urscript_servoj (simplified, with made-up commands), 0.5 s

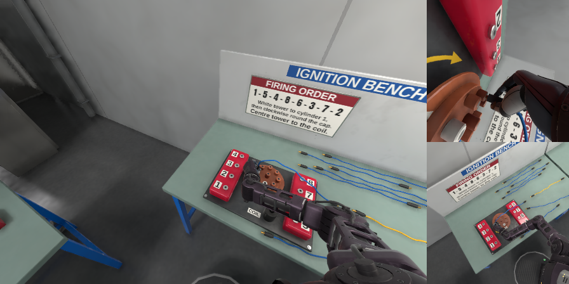R joints 25 42 -59 87 -28 -65 30, 520 -319 932, 29 -83 -48, 94 34 -1, 2, tips 10 30 103, 13 51 105, 5 38 53, -9 36 47, -18 35 43. Torso joints 845. Base. Camera 128 -20 1568, 68 -15 -71, -22 -98 0
servoj([0.4309, 0.7332, -1.0379, 1.5269, -0.4853, -1.1297, 0.5157])
rq_move(248)
set_thumb([0.010, 0.030, 0.103])
set_index([0.013, 0.051, 0.105])
set_middle([0.005, 0.038, 0.053])
set_ring([-0.009, 0.036, 0.047])
set_little([-0.018, 0.035, 0.043])
set_torso([0.845])
set_base([0.000, 0.000, 0.0000])

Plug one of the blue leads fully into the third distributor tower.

servoj([0.4308, 0.7342, -1.0384, 1.5320, -0.4785, -1.1344, 0.5091])
rq_move(243)
set_thumb([0.010, 0.027, 0.104])
set_index([0.013, 0.054, 0.105])
set_ring([-0.009, 0.036, 0.046])
set_little([-0.018, 0.034, 0.043])
set_base([0.000, 0.000, 0.0002])
